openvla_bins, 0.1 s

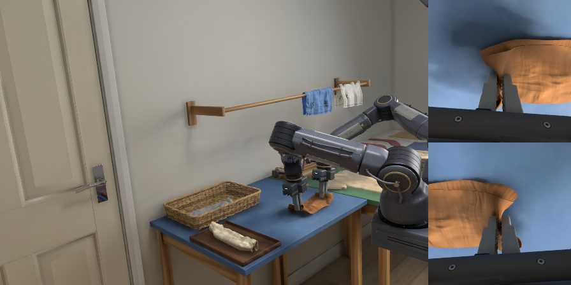R 485 234 1645, 0 99 13, 76 -8 64, 5. L 350 268 1533, 19 95 27, 74 -31 59, 7. Base. Camera 631, -9 -98 -20

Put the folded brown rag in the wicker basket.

127 123 127 130 128 128 7 128 123 127 129 128 129 11 128 128 128
